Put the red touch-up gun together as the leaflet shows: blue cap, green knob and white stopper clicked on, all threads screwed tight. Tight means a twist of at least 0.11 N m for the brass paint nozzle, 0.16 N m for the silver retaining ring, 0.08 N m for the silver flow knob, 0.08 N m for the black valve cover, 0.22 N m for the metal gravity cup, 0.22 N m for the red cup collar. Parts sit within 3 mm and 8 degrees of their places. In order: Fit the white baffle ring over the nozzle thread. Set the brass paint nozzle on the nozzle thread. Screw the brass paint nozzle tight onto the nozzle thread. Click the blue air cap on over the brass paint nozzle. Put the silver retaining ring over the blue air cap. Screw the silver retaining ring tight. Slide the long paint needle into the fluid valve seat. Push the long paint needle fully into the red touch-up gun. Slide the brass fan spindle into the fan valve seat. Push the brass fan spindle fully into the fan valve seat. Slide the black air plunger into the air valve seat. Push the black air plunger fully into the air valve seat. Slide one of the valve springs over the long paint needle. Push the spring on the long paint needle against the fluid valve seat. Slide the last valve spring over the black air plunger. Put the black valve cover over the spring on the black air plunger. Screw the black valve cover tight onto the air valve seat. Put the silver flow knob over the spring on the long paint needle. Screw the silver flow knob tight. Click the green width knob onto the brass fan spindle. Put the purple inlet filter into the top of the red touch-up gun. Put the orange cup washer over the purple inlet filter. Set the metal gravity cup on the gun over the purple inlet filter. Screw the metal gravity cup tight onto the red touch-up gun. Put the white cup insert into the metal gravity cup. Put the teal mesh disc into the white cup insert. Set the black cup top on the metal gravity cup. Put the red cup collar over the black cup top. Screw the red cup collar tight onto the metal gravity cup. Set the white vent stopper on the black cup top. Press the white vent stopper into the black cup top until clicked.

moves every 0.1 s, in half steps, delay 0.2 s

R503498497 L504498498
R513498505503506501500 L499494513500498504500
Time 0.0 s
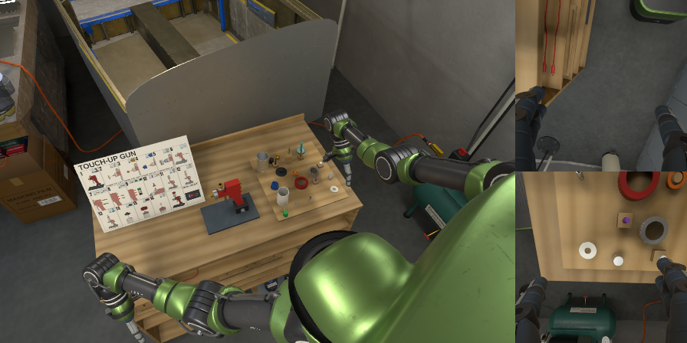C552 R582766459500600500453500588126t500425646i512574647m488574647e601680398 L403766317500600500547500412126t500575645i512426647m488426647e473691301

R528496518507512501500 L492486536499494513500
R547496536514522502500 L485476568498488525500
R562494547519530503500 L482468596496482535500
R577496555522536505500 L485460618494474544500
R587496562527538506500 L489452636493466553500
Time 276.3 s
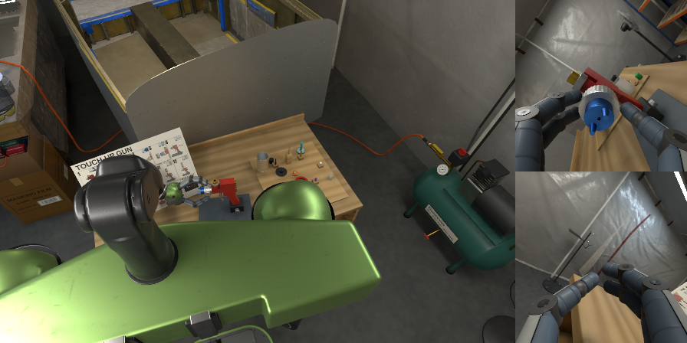C552 R397774343401487493504432573004t500489646i512510647m488509646e520738316 L449751425599500514506588452044t500531645i512470646m488470646e402722341

L501500497556500508500t500493498i500505499m500505499
L501500497579500511500t500489497i500509498m500509498
L501498497591500512500
L499498498593500513500t500490497i500510498m500510498
L499498498596500514500
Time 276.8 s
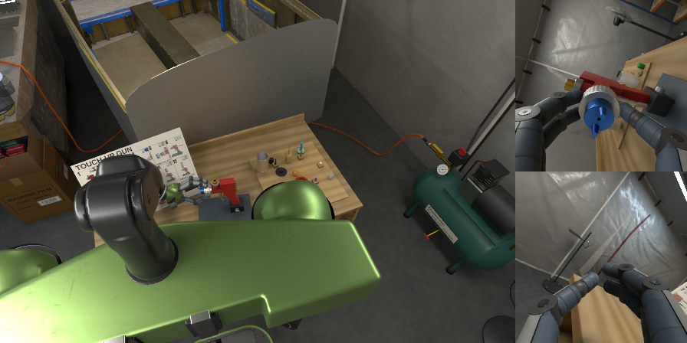C552 R397774343401487493504432573004t500489646i512510647m488509646e520738316 L449751425599500513502599489040t500528645i512471646m488471646e403727334

L499498498596500514500
L500498496596498514500
L500498496595498512500
L500500496595498512500
L498500496595500512500
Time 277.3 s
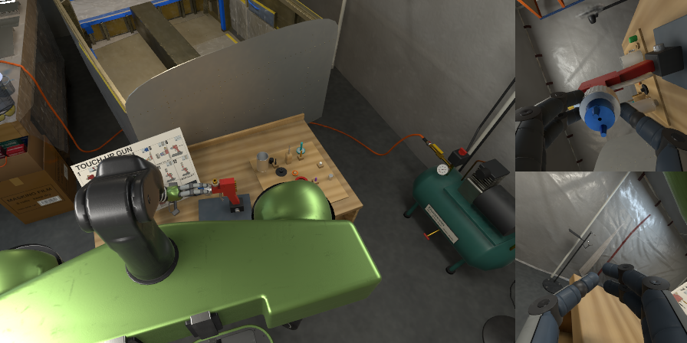C552 R397774343401487493504432573004t500489646i512510647m488509646e520738316 L449751425599500513493584554039t500529645i512472646m488472646e405732322

L498500496591500512500
L498500496566498510500
hold
hold
hold
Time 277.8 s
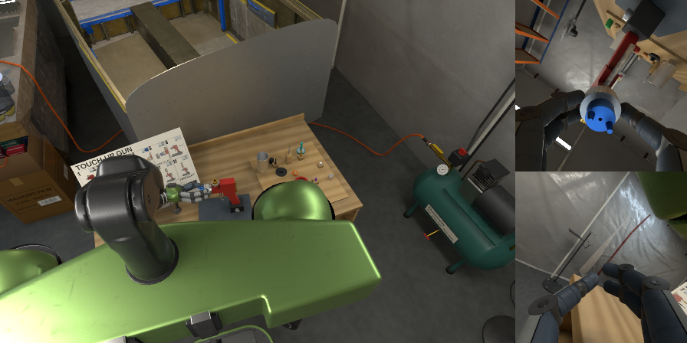C552 R397774343401487493504432573004t500489646i512510647m488509646e520738316 L449751425599501514487542590039t500529645i512473646m488473646e406734316

hold
Lt500491498i500506499m500506499
L500500496490500498500t500497500i500502500m500502500
L500500496456502494500t500501500i500499500m500499500
L500500496414502488500t500502500i500498500m500498500
L501500497381500483500t500503500i500496500m500497500
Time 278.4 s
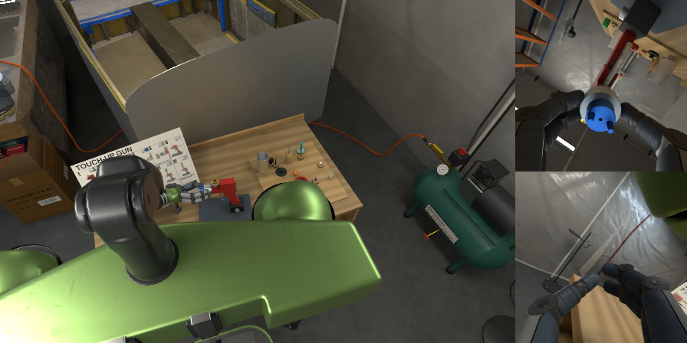C552 R397774343401487493504432573004t500489646i512510647m488509646e520738316 L449751425599500514488547588041t500530645i512472646m488472646e405734316

L500498500365498482500t500503500i500496500m500496500
L500500500358498482500
L500498500357500483500i500497500m500497500
L500498500357500483500
L499498498363500482500i500498500
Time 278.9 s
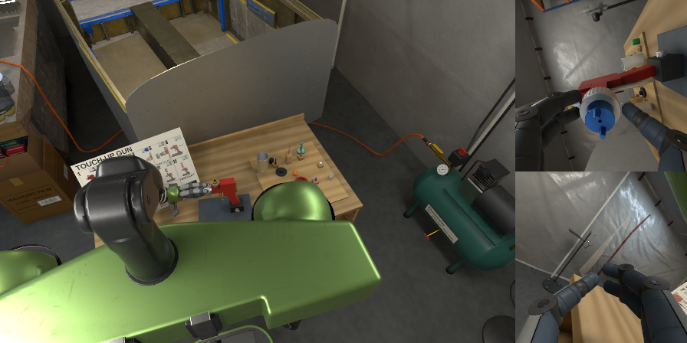C552 R397774343401487493504432573004t500489646i512510647m488509646e520738316 L449751425599500514498599515049t500534645i512468646m488468646e404729329

L499496498399502486500m500499500
L501496497444502492500t500501500
L501496497
hold
hold
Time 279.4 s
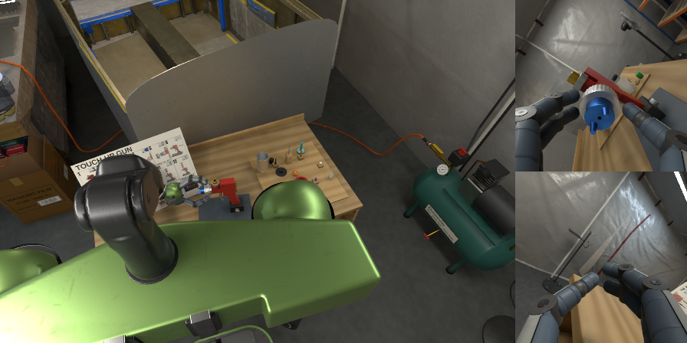C552 R397774343401487493504432573004t500489646i512510647m488509646e520738316 L449751425599500514507587451051t500535645i512467646m488467646e402722341

hold
Lt500496500i500505500m500505500
L501500497503500501500
Lt500496500
L501498497509500500500t500496500i500504500m500504500
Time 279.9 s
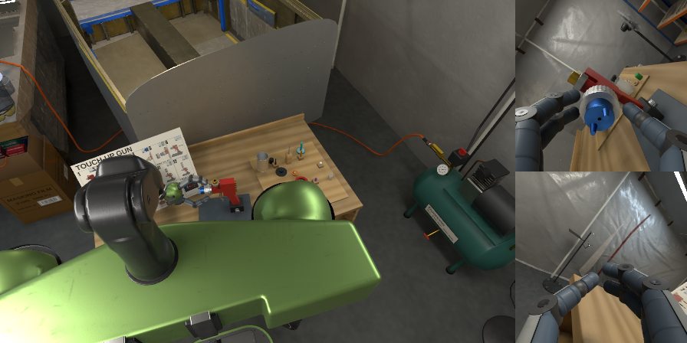C552 R397774343401487493504432573004t500489646i512510647m488509646e520738316 L449751425599500514506587452046t500532645i512469646m488469646e402722341

L501498497530500504500t500499500i500501500m500501500
L501500497558500507500t500496499i500503499m500504499
L501500497579500511500t500492498i500507498m500506498
L501500497591500512500t500490497i500509498m500509498
L501498497594500515500t500491498
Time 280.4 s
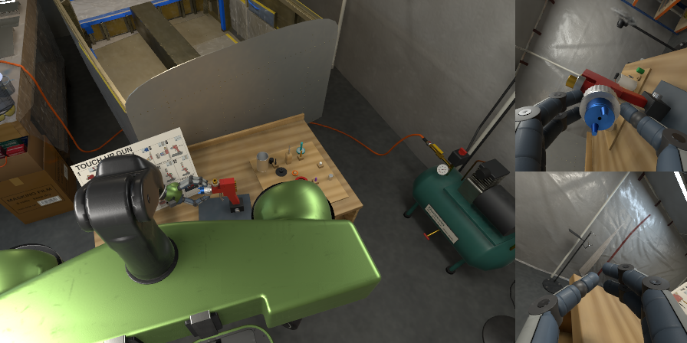C552 R397774343401487493504432573004t500489646i512510647m488509646e520738316 L449751425599500513503597476041t500529645i512471646m488471646e403725336

L501498497596500514500t500490498i500510498m500510498
L499498498596500514500
L499500498595500512500
L500500496595498512500
L500500496595498512500
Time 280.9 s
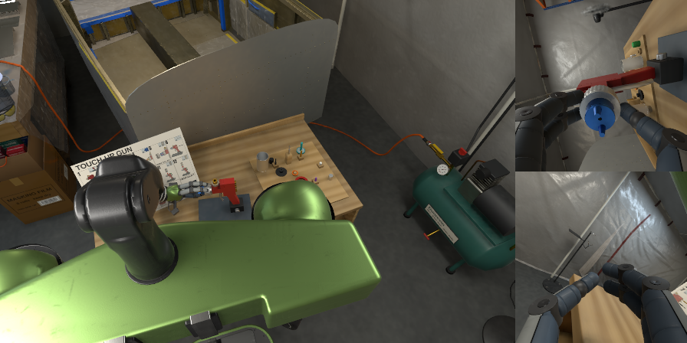C552 R397774343401487493504432573004t500489646i512510647m488509646e520738316 L449751425599500513494590542039t500529645i512472646m488472646e404731325

L501500497596498514500
L499500498592500514500
L499500498566498510500
hold
hold
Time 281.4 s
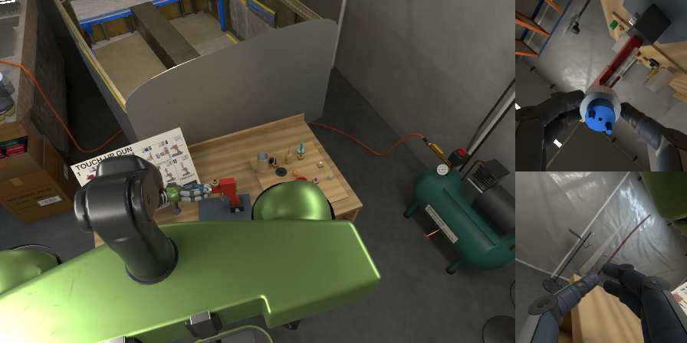C552 R397774343401487493504432573004t500489646i512510647m488509646e520738316 L449751425599501513488546588039t500529645i512472646m488473646e405734317

L499502498504500500500
hold
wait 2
L501498497500500500500
hold
hold
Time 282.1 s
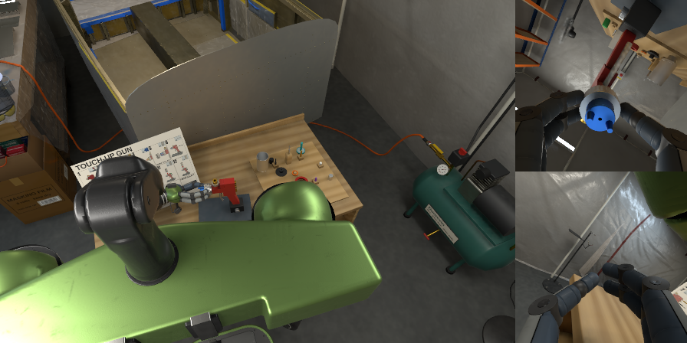C552 R397774343401487493504432573004t500489646i512510647m488509646e520738316 L449751425599500514487542590039t500529645i512472646m488472646e405734317

hold
Lt500494499i500505499m500505499
Lt500499500i500501500m500501500
Lt500501500i500499500m500499500
Lt500502500i500497500m500497500
Lt500503500i500496500m500496500
Lt500503500
hold
Li500498500m500498500
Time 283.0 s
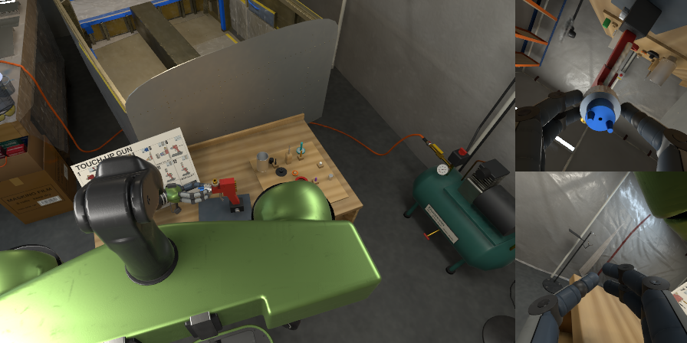C552 R397774343401487493504432573004t500489646i512510647m488509646e520738316 L449751425599500514487542590048t500533645i512468646m488468646e406734316

Lt500501500
Lt500501500
L497500499
L492500497
L485500496502500499500
L477500493m500499500
L473500493
L468500492
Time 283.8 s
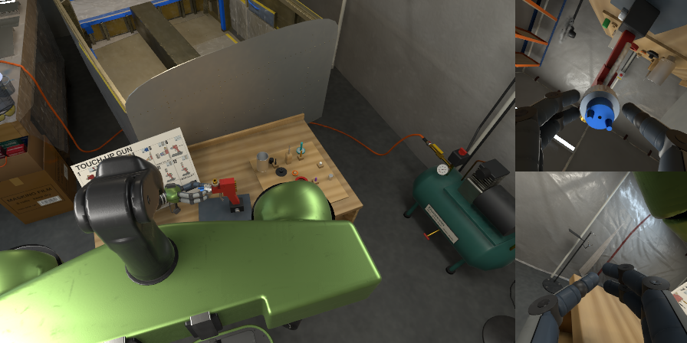C552 R397774343401487493504432573004t500489646i512510647m488509646e520738316 L447751425599500514487542590050t500534645i512467646m488467646e405734316

L472498495
L482498495
hold
hold
hold
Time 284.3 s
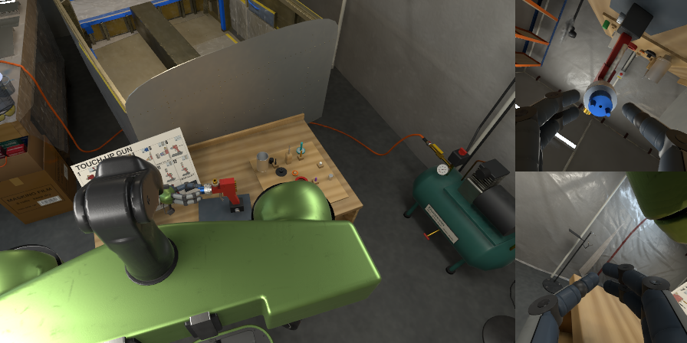C552 R397774343401487493504432573004t500489646i512510647m488509646e520738316 L442751424599500514487541590051t500534645i512467646m488466646e404734316

R492496506510494502500t500498500i500502500m500503501 L478498495
R479490516521486504500t500489500i500511500m500511501 L453498493
R465478533533476505500t500481500i500519500m500519500 L424490492503500503500
R454470549539466504500t500479500i500521500m500521500 L408478495507498506500
R453456571543456503500 L394458497513496510500
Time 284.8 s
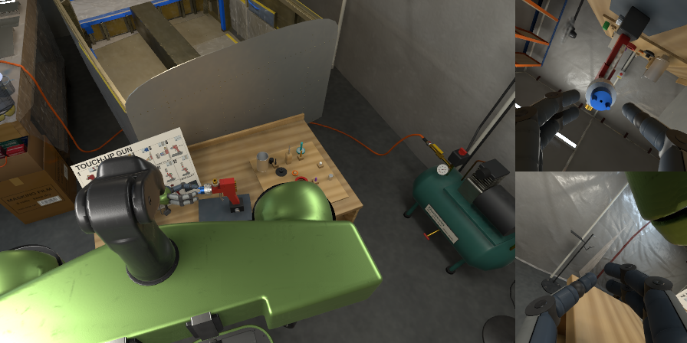C552 R394773345402486486501425566021t500480646i512518647m488518647e516738319 L435751423599500514487541590051t500534645i512467646m488466646e402734316

R458450593548448498500 L386440500518494516500
R477442615550446495500 L380426501520492520500
R495442631552446490500 L377418500521490523500
R517442641552450488500 L375416499522488525500
R534446645553452487500 L376414496523486527500
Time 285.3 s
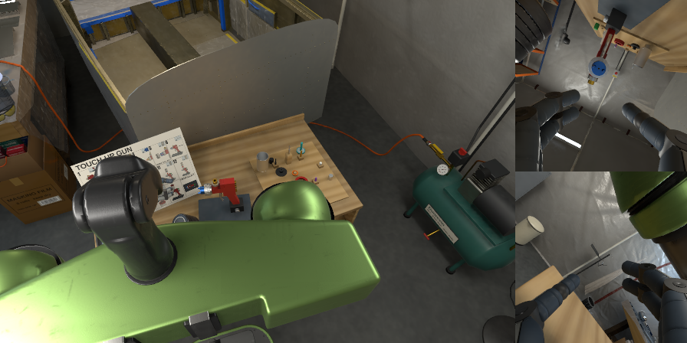C552 R387764364414498450482408534050t500465646i512533647m488533647e494733339 L411739424598509519479528594051t500534645i512467646m488466646e396733318

R549452644553456487500 L376414496521484528500
R561456641553458487500 L377414494519482527500
R570462637553460485500 L378412496519480527500
R577466634553460485500 L378414497518480525500
R584472629552460483500 L380414506517478523500
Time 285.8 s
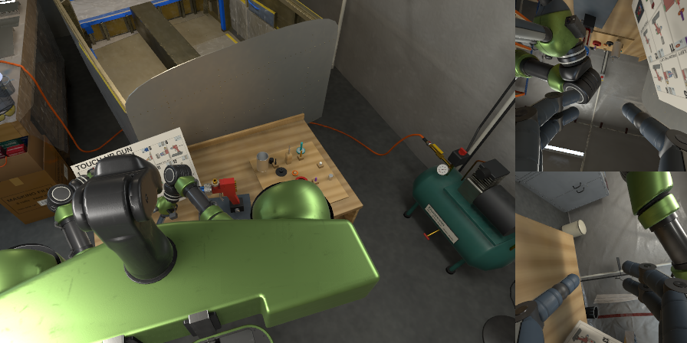C552 R397755394435528430469405490051t500465646i512533647m488533647e481720362 L385722424591524533464509593051t500534645i512467646m488466646e387730320

R590476624550460484500 L380416516516476517500
R597480619549458482500 L385420536516474511500
R600482615546456481500 L392428557514474502500
R604482611545456478500 L410444584511476491500
R608482609541456475500 L428462604509478481500
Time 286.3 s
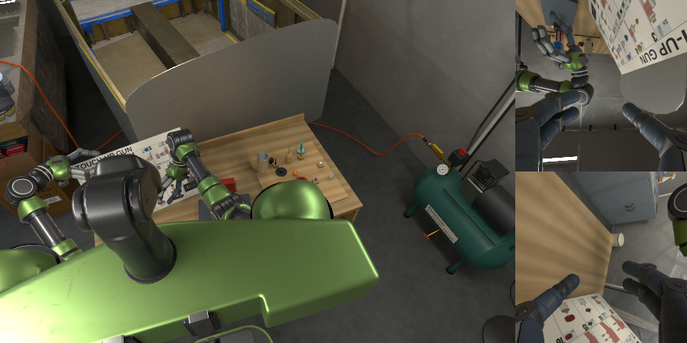C552 R416750420461560430468420449051t500465646i512533647m488533647e479709377 L359706430581529551449494586051t500534645i512467646m488466646e376724326

R611480606538456472500 L452484613504482474500
R612474603535454471500 L469498608500484471500
R613468596530456469500 L478502589500486476500
R610460589527458468500 L480500564500486480500
R602456577521464469500 L486496537
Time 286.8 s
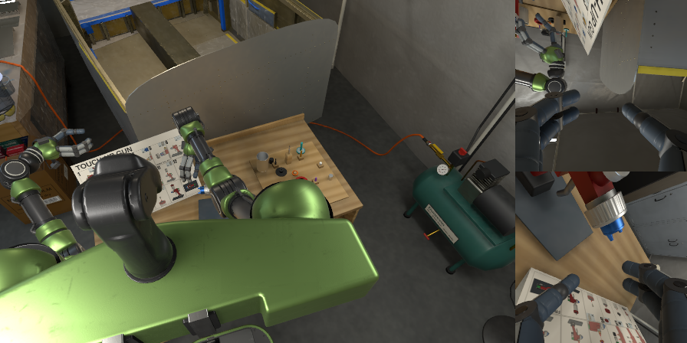C552 R439746443495581442475442422051t500465646i512533647m488533647e479700386 L347701452578515561438501578051t500534645i512467646m488466646e368714338

R590452565516470471500
R577454549511478475500
R560458537506486480500
R538472522
hold
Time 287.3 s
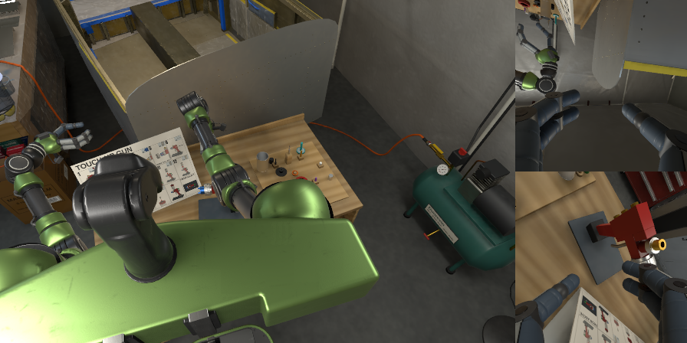C552 R458737457523585452482455412051t500465646i512533647m488533647e480695391 L345701457576511565435504576051t500534645i512467646m488466646e367711340

hold
R503498497
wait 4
R505500498 L505496498
hold
hold
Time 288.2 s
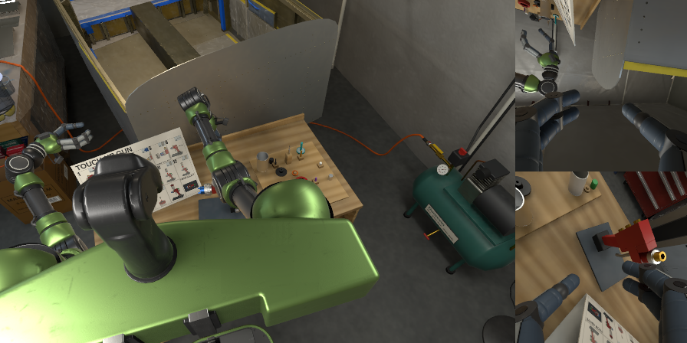C552 R460735458525584453482456412051t500465646i512533647m488533647e480693392 L345701457576511565435504576051t500534645i512467646m488466646e368711340

hold
L504498498
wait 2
B500498501
B499493502
B499484505
B498475508
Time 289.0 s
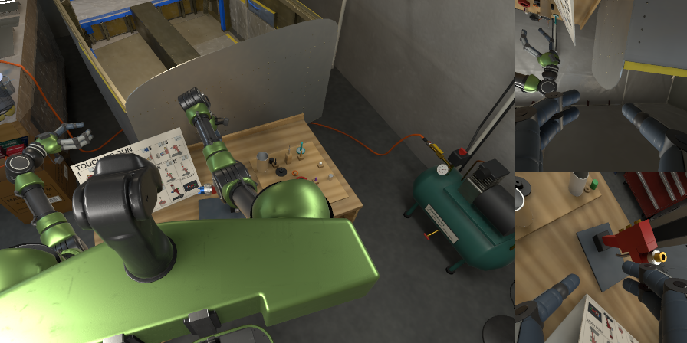C552 R461735459526584453482456412051t500465646i512533647m488533647e481694392 L345701456575511565435504576051t500534645i512467646m488466646e369712340

R512498497500500500500 B498466511
B497458513
B498450515
B497444517
B497439519
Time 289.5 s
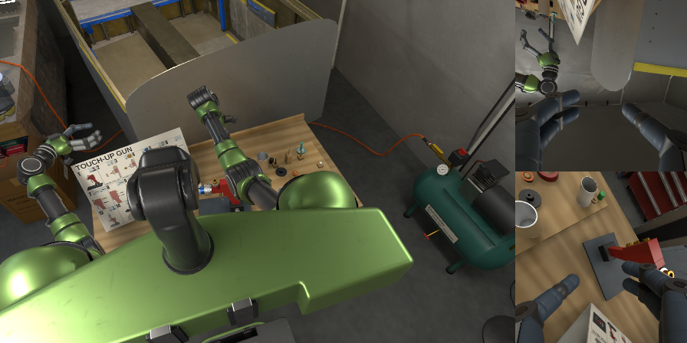C552 R472735462528584454485456411051t500465646i512533647m488533647e495694396 L357701455573511568432504573051t500534645i512467646m488466646e384712340

R502500499 B496435521
B497431522
B496428522
B496425523
B496425523
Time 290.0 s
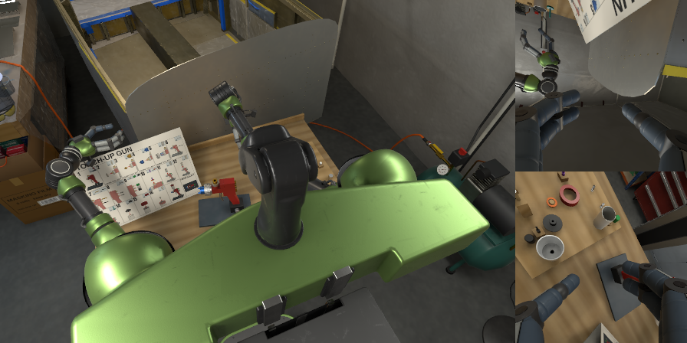C552 R492735470531584456492456410051t500465646i512533647m488533647e519694406 L377701455568511573426504568051t500534645i512467646m488466646e413712342

B497425523
B497427523
B496430523
B496434521
B497438519
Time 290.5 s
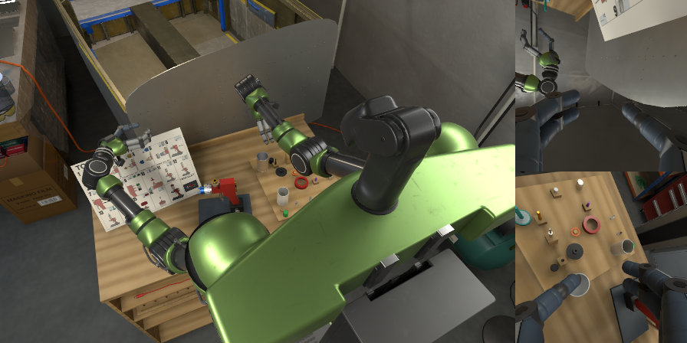C552 R514735481535584459499456410051t500465646i512533647m488533647e546694419 L401701457561511578421504561051t500534645i512467646m488466646e445711347

B497443517
B497450516
B497457514
B498464511
B499473508
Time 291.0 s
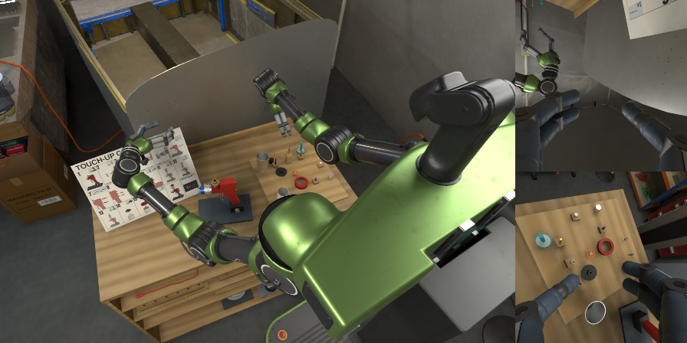C552 R529735490537584461505456410051t500465646i512533647m488533647e565694430 L418701459556511582417504556051t500534645i512467646m488466646e469711352

B499482506
B499491503
hold
hold
hold
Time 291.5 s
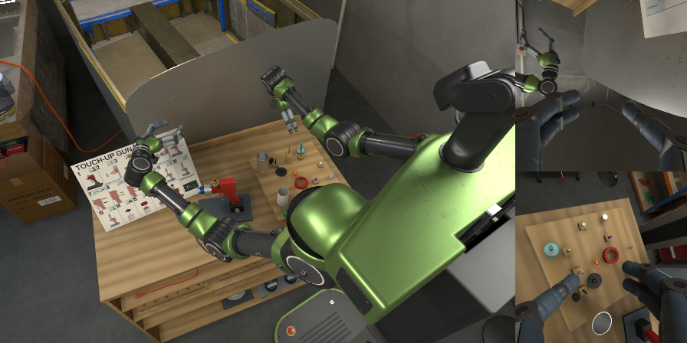C552 R534735493538584462507456410051t500465646i512533647m488533647e571694434 L423701460555511583416504555051t500534645i512467646m488466646e476712354

hold
hold
hold
hold
hold
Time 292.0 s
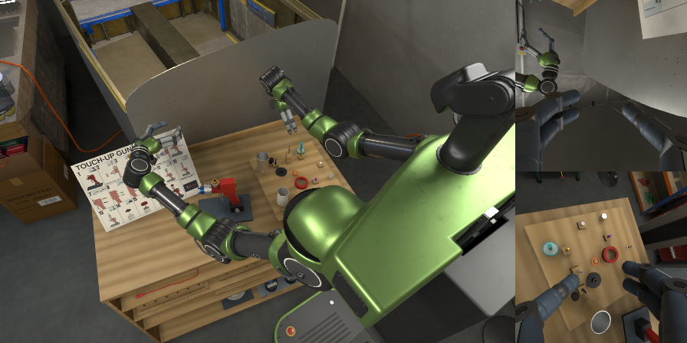C552 R533735493538584462506456410051t500465646i512533647m488533647e571694434 L423701459555511583416504555051t500534645i512467646m488466646e476712354

hold
R502514495509508505500t500505500i500495500m500495500
R501530493517516508500t500512500i500488500m500488500
R502546490526526515500t500512500i500488500m500488500
R500550491535532519500t500513500i500487500m500487500
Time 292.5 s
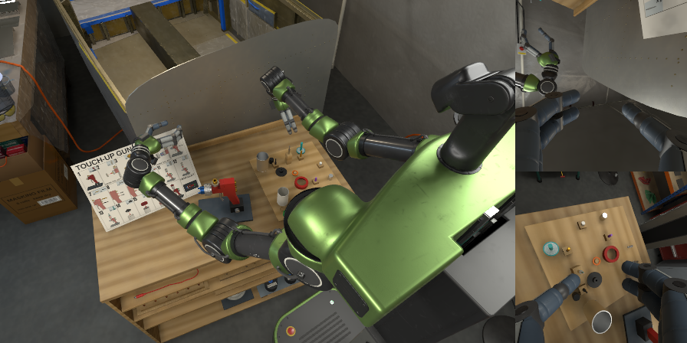C552 R533737492535586464504460409042t500469646i512529647m488529647e572696432 L422701459555511583416504555051t500534645i512467646m488466646e476712354

R501550488542536525500t500505499i500496499m500496499
R503544488546538530500t500517493i500486495m500487495
R504532489547534532500t500503499i500497499m500497499
R505524491544530531500t500515494i500488496m500488496
R505538496535520524500t500496503i500502502m500502502
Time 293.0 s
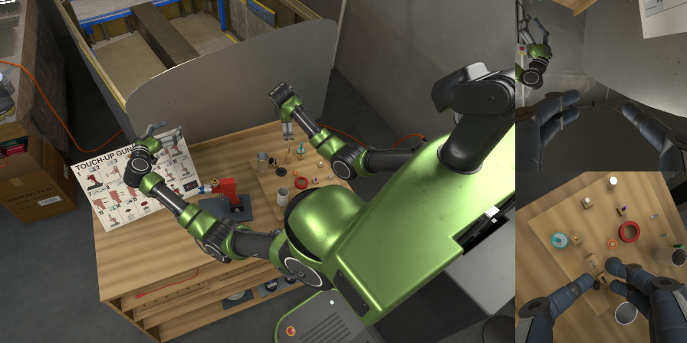C552 R532747491512598485485487402008t500488642i512513644m488514644e580713421 L423701459555511583417504555051t500534645i512467646m488466646e476712354

R504556498522512514500t500504499i500496499m500497499
R504562498t500513494i500489496m500489496
R502554499t500495503i500504502m500503502
R502534499t500491504m500506503
hold
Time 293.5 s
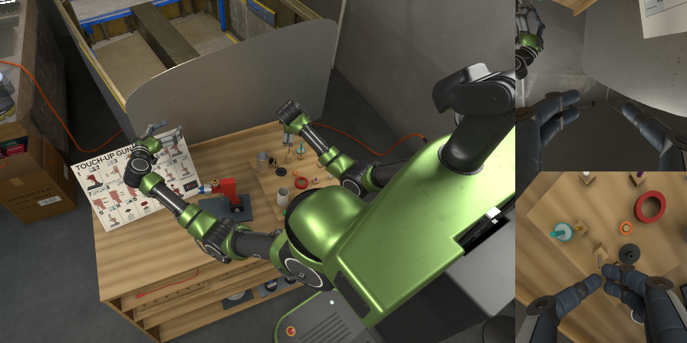C552 R532757491500600500476500403000t500496640i512506643m488507643e586721413 L423701459555511583416504555051t500534645i512467646m488466646e476711354

hold
hold
hold
hold
hold
hold
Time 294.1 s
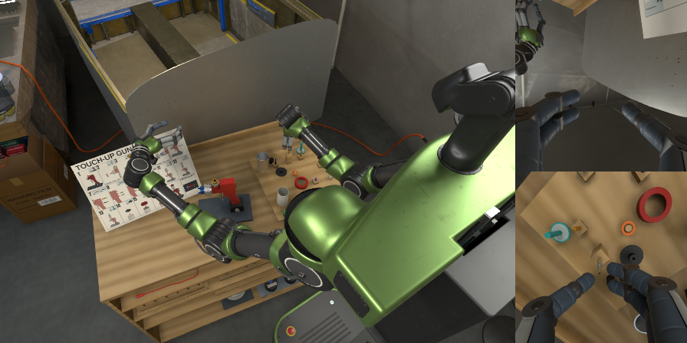C552 R532759491500600500476500403014t500484645i512516647m488515646e587721412 L423701459555511583416504555051t500534645i512467646m488466646e476711354

R503498501
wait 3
R502510499
R504520498499500503500
R504530498
R504532498
R504530498
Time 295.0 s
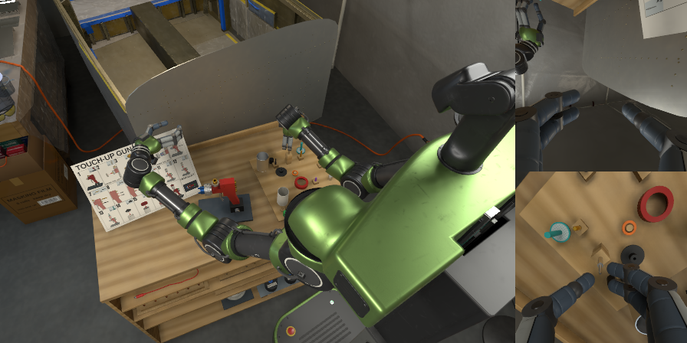C552 R532761491500600500476500403015t500484645i512516647m488515646e587722412 L423701459555511583416504555051t500534645i512467646m488466646e476711354

R502526499
R502520499
R502514499
hold
hold
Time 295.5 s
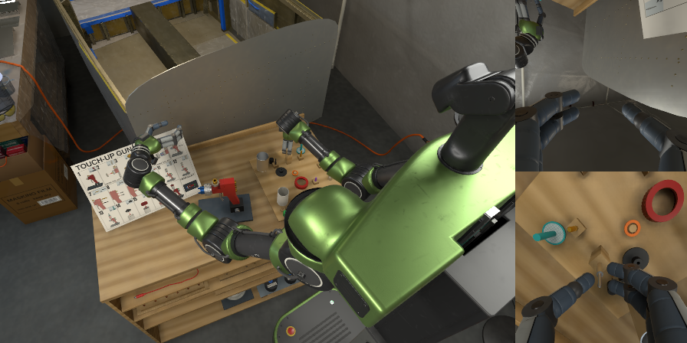C552 R532767491499600500476499403015t500484645i512516647m488515646e588722412 L423701459555511583416504555051t500534645i512467646m488466646e476711354

R504500500
hold
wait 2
Rt500504500i500496500m500496500
Rt500505500i500495500
Ri500495500m500495500
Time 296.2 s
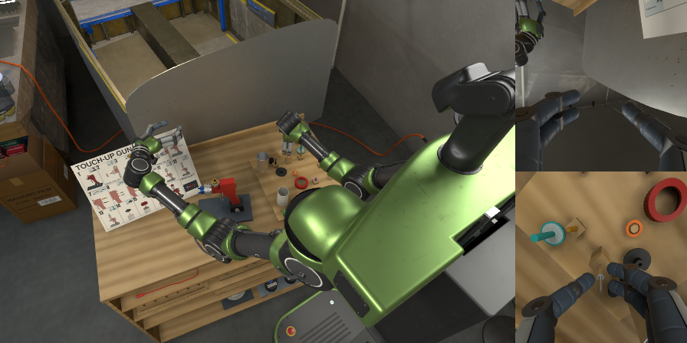C552 R532768491499600500476499403014t500484645i512515647m488515646e588722412 L423701459555511583416504555051t500534645i512467646m488466646e476711354

Rt500505500i500495500m500495500
Rt500505500i500495500m500495500
Rt500505500i500495500m500495500
Rt500499500i500499500m500495500
Rt500503498i500496498m500499499
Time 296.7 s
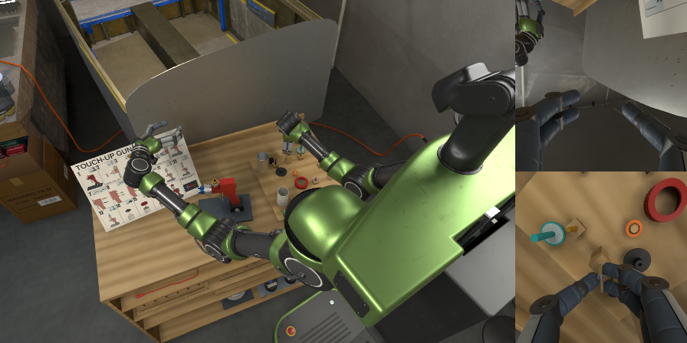C552 R532768491499600500476500403001t500490646i512510648m488508647e588722412 L423701459555511583416504555051t500534645i512467646m488466646e476711354

Rt500506497i500494497m500498498
Rt500508496i500493497m500497498
Rt500508497
Rt500506497
Rt500506498i500492497
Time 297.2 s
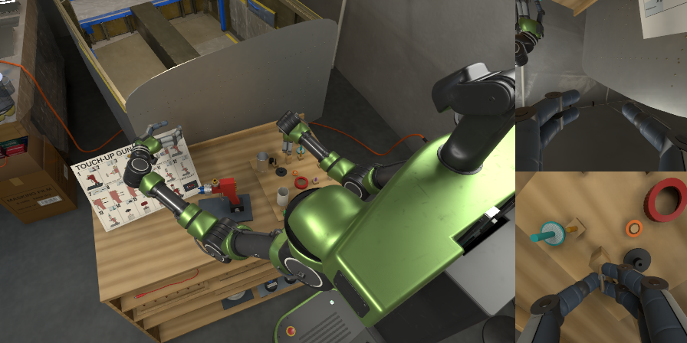C552 R532768491499600500476499403000t500492645i512509647m488504645e588722412 L423701459555511583416504555051t500534645i512467646m488466646e476711354

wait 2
R502476499
R502454499
R502434499
R503428497
R503426497
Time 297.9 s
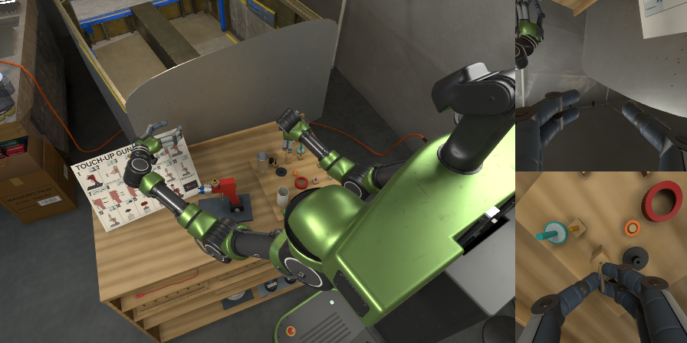C552 R532763491499600500476500403000t500492645i512509647m488503645e587722412 L423701459555511583416504555051t500534645i512467646m488466646e476711354

R504428498501500502500
R508440494498502510500
R513458490493506523500
R516486477489508540500
R518512466487508554500
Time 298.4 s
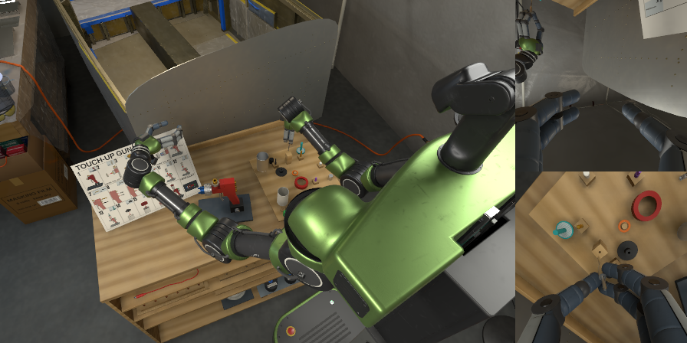C552 R533749491494600499475498403000t500492645i512509647m488503645e587721414 L423701459555511583417504555051t500534645i512467646m488466646e476711354

R511528451485508564500
R505532437481508570500
R493524426480510573500
R487516416479510575500
R479504409476510574500
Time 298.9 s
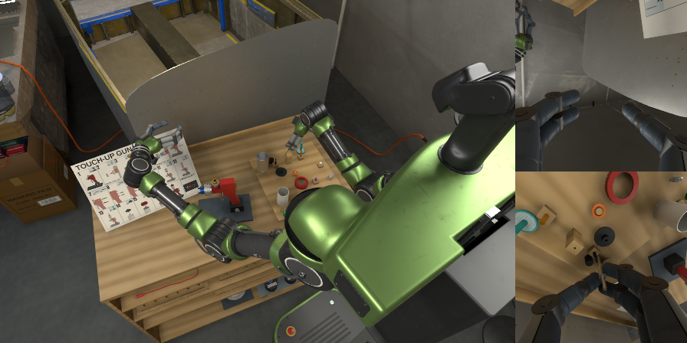C552 R533753480452587490476476406000t500492645i512509647m488503645e603731403 L423701459555511583417504555051t500534645i512467646m488466646e476711354

R476496403476510574500
R473486400474510573500
R471480397473512571500
R470476393470512570500
R466478390467514569500
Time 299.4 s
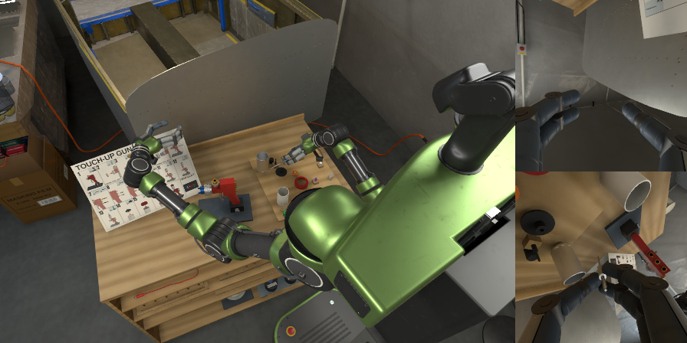C552 R526752460414549483488450414000t500492645i512509647m488503645e617737384 L423701459555511583417504555051t500534645i512467646m488466646e476711354

R457486390467512563500
R447498392468512556500
R437506412476508539500
R430510437485504524500
R434506466t500505498i500491496
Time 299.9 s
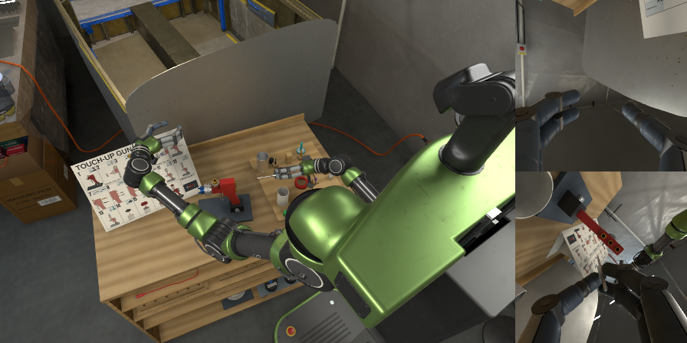C552 R516749438401505486507431428000t500492645i512509647m488503645e629737368 L423701459555511583417504555051t500534645i512467646m488466646e476711354

R445504481
R465500491
hold
hold
hold
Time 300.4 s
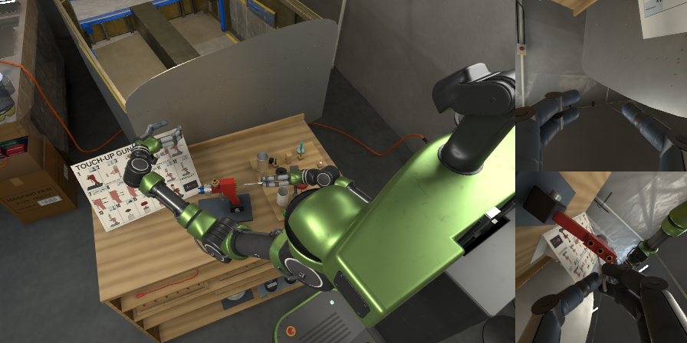C552 R505749434401500486510429430000t500492645i512509647m488503645e627738371 L423701460555511583416504555051t500534645i512467646m488466646e476711354

hold
hold
R503500501499498503500
R500502500500494504500
R496504502500492509500
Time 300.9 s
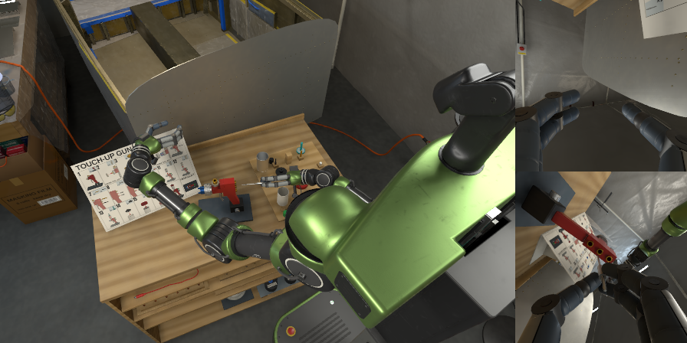C552 R505749434401500486510429430000t500492645i512509647m488503645e627738371 L423701459555511583416504555051t500534645i512467646m488466646e476711354

R495504502499490512500
R495502502498492510500
R494500501
R492500497
R489498496
